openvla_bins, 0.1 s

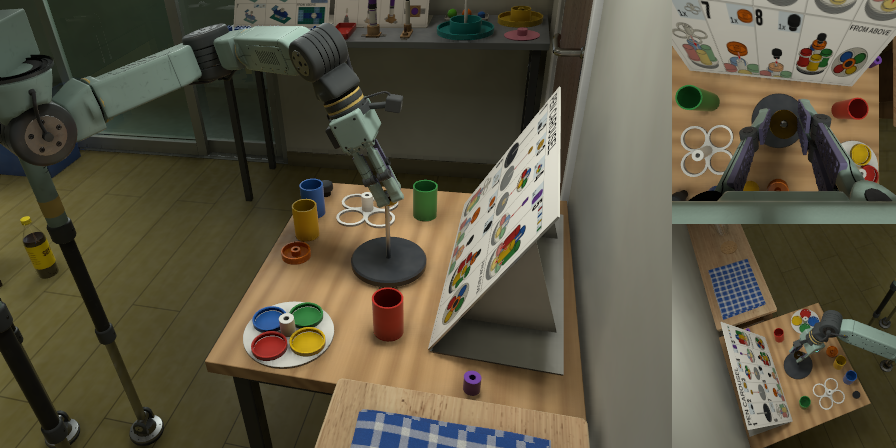R 89 -61 972, 47 82 34, -24 49 -84, 35. Camera 662, -7 -83 -56

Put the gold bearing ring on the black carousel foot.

129 137 134 128 129 129 53
